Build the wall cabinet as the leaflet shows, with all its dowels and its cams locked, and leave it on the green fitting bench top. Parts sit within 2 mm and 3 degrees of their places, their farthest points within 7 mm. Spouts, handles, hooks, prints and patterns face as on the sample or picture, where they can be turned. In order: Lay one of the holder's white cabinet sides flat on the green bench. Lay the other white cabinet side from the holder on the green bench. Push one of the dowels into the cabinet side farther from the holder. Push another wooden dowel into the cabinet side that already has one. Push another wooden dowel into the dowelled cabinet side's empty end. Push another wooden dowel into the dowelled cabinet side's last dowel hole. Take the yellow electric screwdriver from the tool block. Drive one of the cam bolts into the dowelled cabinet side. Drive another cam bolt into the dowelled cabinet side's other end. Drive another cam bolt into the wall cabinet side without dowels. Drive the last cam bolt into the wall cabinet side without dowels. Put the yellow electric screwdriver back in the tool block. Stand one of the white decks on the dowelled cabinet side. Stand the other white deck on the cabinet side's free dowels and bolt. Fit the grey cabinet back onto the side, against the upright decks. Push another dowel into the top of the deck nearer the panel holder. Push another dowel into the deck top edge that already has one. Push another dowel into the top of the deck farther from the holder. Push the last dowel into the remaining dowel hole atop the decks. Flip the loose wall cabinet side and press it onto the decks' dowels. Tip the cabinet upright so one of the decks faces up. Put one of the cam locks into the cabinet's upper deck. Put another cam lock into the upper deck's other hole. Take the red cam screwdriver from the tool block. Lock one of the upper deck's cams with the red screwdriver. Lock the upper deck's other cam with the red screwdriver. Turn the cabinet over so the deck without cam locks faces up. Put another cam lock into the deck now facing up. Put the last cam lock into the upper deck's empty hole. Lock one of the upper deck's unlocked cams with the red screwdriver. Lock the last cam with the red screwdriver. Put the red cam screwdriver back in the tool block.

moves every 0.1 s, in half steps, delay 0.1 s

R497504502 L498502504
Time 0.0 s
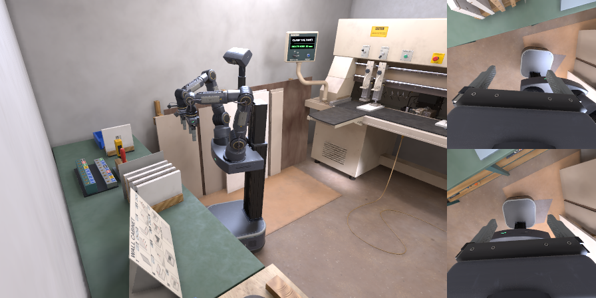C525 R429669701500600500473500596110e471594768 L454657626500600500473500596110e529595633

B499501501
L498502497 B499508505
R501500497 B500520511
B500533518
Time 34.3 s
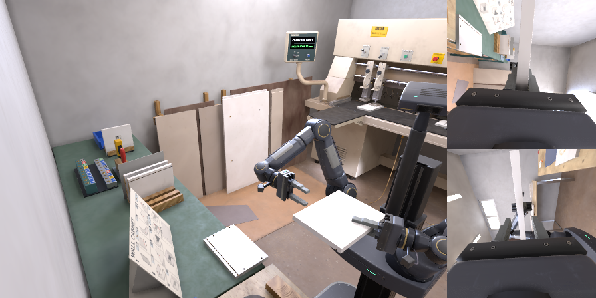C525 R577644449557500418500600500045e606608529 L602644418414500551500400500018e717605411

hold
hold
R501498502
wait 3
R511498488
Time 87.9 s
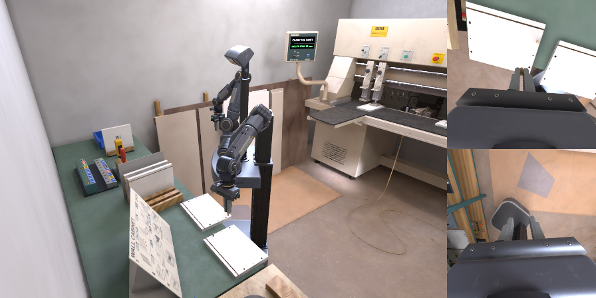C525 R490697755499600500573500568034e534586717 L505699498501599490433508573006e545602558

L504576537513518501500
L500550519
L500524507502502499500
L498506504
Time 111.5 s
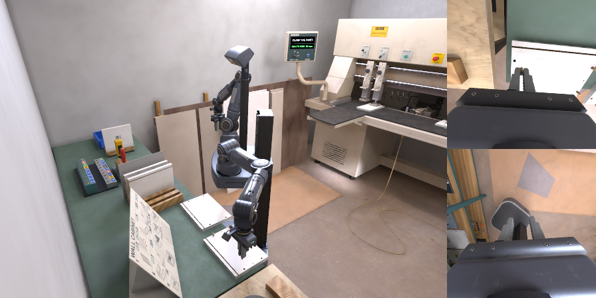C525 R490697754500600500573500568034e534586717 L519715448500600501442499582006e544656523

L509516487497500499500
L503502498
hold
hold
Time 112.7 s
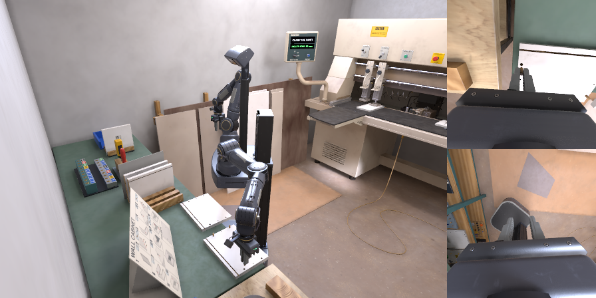C525 R490697754500600500573500568034e534586717 L521718445500600500443500582006e540659521

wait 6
L497500502
L497504502
L497508502
L498510501
L498510501
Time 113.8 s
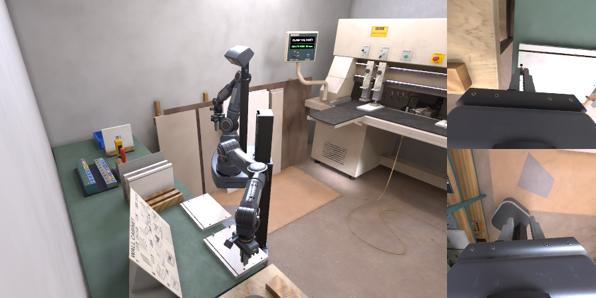C525 R490697754500600500573500568034e534586717 L520719445500600500443500582006e540659521

L497510502
L497510502
L497510502
L498510504
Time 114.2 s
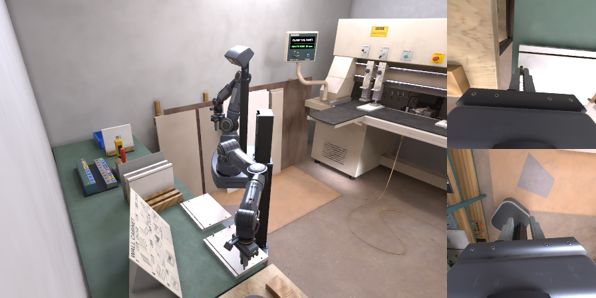C525 R490697755500600500573500568034e534586717 L520721445500600500443500582006e539661521

L498510504
L499510503
L498510501
L497510502
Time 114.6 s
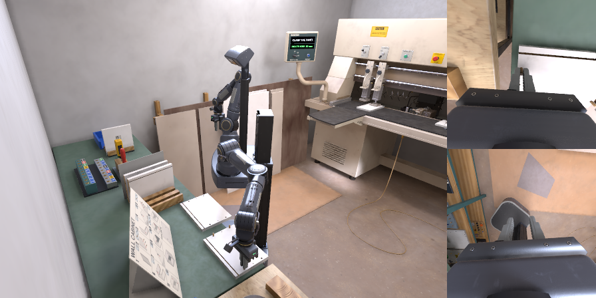C525 R490697755500600500573500568034e534586717 L520724445500600500443500582006e540662521

L497510502
hold
hold
L498498501
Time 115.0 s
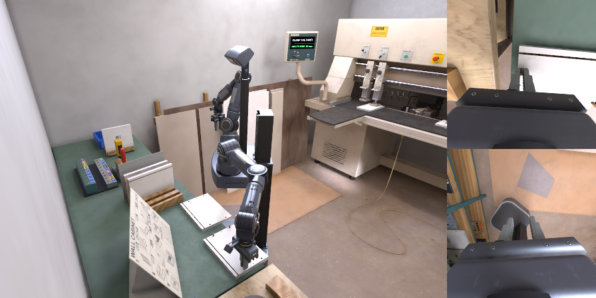C525 R490697755500600500573500568034e534586717 L520725445500600500443500582006e540662521

hold
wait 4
L497502502
L497504502499500498510
hold
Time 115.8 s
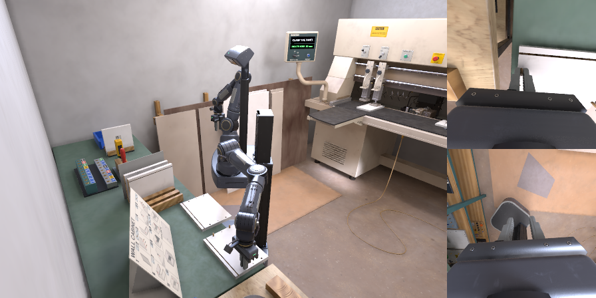C525 R490697755499600500573500568034e534586717 L520725445500600500443500582006e539662521

hold
hold
hold
hold
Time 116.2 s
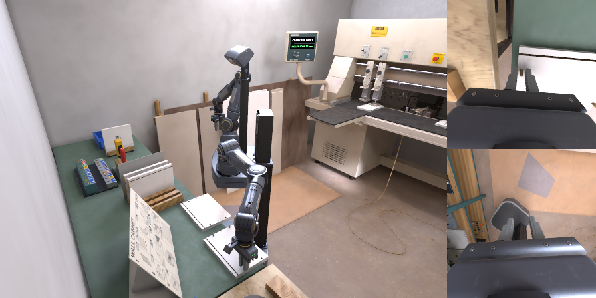C525 R490697754500600500573500568034e534586717 L520725445500600500443500582016e539663521

L499496503
L499488503
L498480504
L498476504
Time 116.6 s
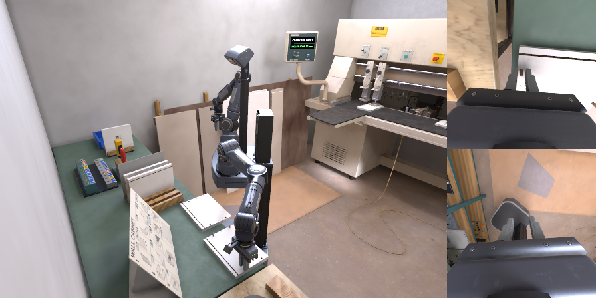C525 R490697754500600500573500568034e534586717 L520725445500600500443500582016e540662521

L499478503
L499488503
L497496502
L497498502500500500484
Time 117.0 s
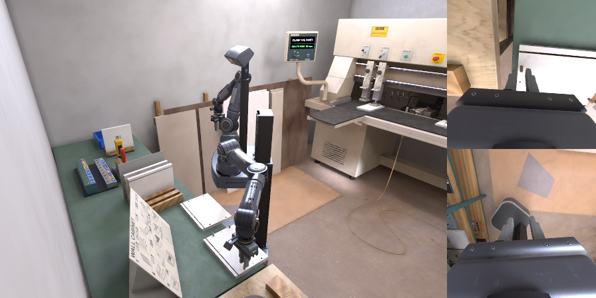C525 R490697755500600500573500568034e534586717 L520721445501600500443500582016e540660521

hold
hold
hold
hold
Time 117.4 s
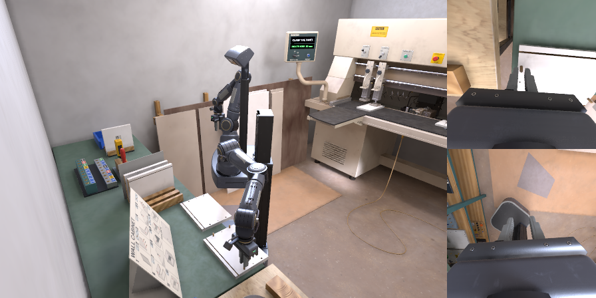C525 R490697754500600500573500568034e534586717 L520721445500600500443500582005e539660521

hold
L499500503
L499508503
L499518503
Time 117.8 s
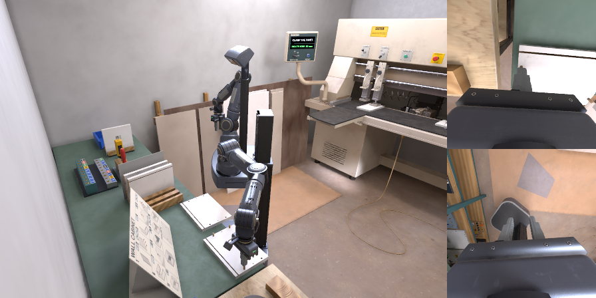C525 R490697755500600500573500568034e534586717 L520721445500600500443500582000e539660521

L497522502
L497526502
L498534504
L497536502
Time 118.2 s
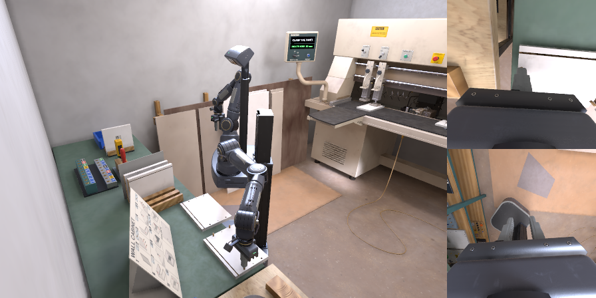C525 R490697755500600500573500568034e534586717 L520723445500600500443501582000e539662521

L497534502
hold
hold
hold
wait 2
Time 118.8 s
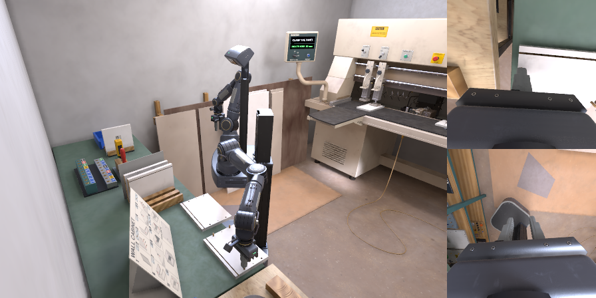C525 R490697755500600500573501568034e534586717 L520724445501600499443501582000e539662521

hold
L498514504
L497490502501500502520
L488450496496496505500
L478408490488492507500
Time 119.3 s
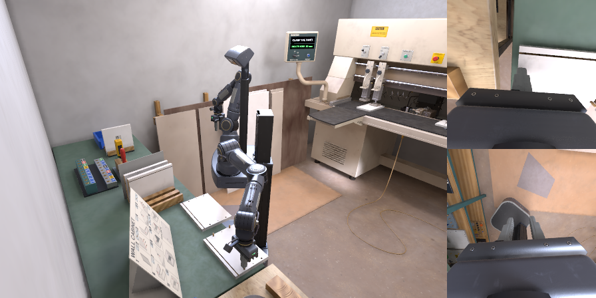C525 R490697754500600500573500568034e534587717 L520723445500600500443500582000e539662521

L468384487483488511500
L462378481480486513500
L458380482481484514500
L457376484482484516500
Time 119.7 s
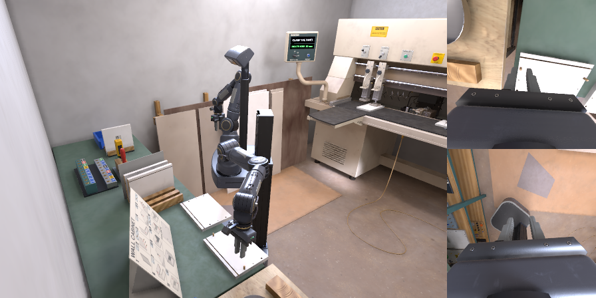C525 R490697755499600500573500568034e534586717 L514701441493599489436505577020e540650523

L456378490482486516500
L452378495481488514500
L452382502481490514500e493458511
L450382507482490516500
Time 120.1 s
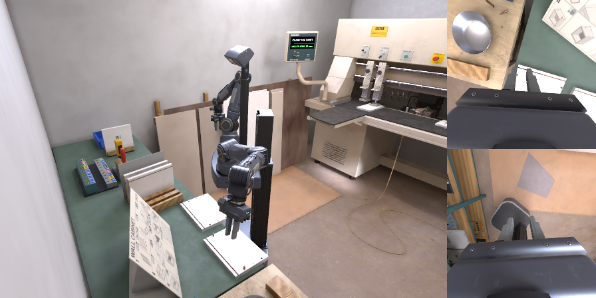C525 R490697755499600500573500568034e534586717 L505674438484595474427507568020e539638525

L449380513485490517500
L445382518485492517500
L442386524485494517500
L441386530485494517500
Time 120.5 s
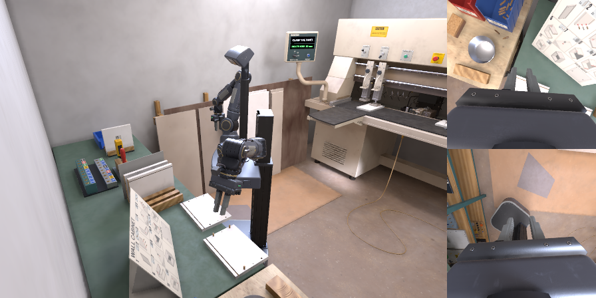C525 R490697755500600500573500568034e534587717 L494649440475589461422506562020e537628529

L441388537487494517500
L438390541489496516500
L435392547489498516500e481464519
L434398553489498516500
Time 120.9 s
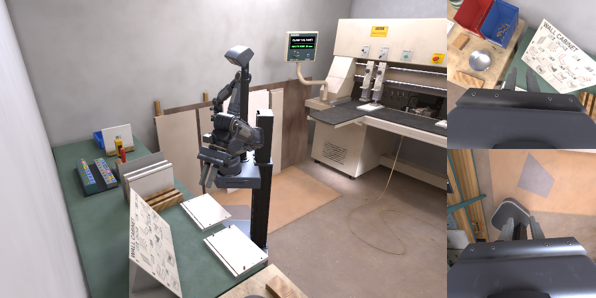C525 R490697755500600500573500568034e534587717 L482624447466581451419501559020e533618534

L434404557489498516500
L432408561491500515500
L429410568492502514500
L429416571492502514500
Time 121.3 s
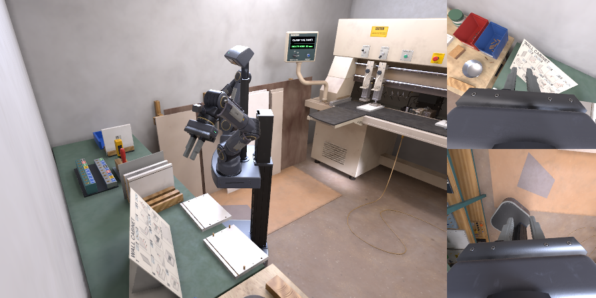C525 R490697755500600500573500568034e534586717 L468603459458572445418496558020e529609540

L427422576492504514500
L428426581494504513500e476474522
L426432586496504512500
L426438589496506512500
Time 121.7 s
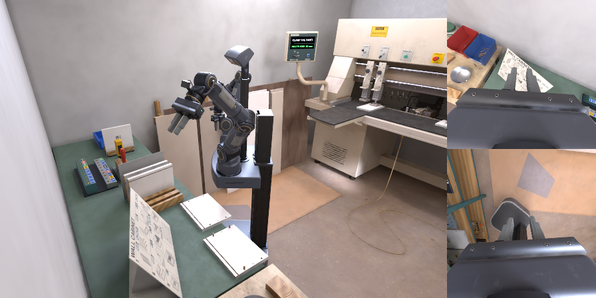C525 R490697755500600500573500568034e534586717 L453586475449564443420491560020e524602546

L425444592496506512500
L424448597497506511500
L423454600499506510500
L424460604499508510500e467478530
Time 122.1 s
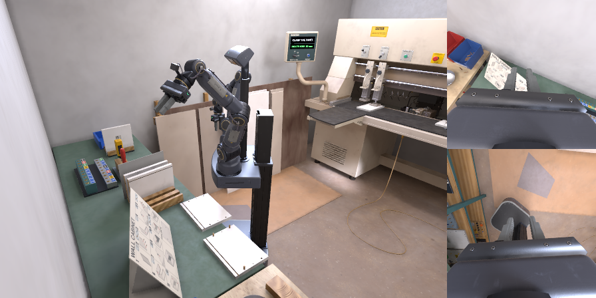C525 R490697755500600500573500568034e534586717 L437573495442558443424485563020e518595553

L425468606500508507500e470480531
L426474608501508506500e469476541
L432480599501508506500e472476546
L437482591501508506500
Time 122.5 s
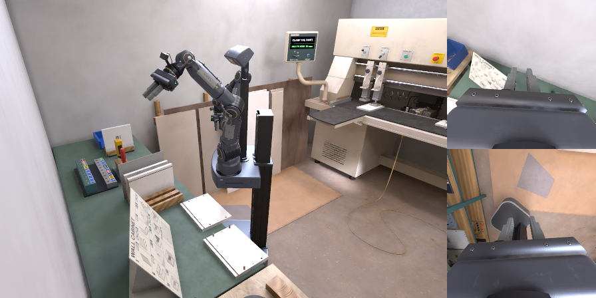C525 R490697755499600500573500568034e534586717 L421566517436555447428481567020e511590561

L452488570500506504500
L466492547499504503500
L482496523501502502500
hold
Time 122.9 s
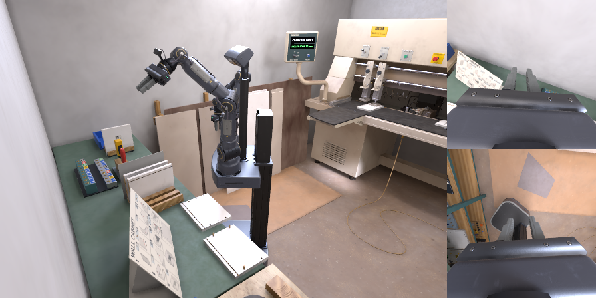C525 R490697755500600500573500568034e534586717 L411563532432553450432478570020e506586570

L498500504
hold
hold
hold
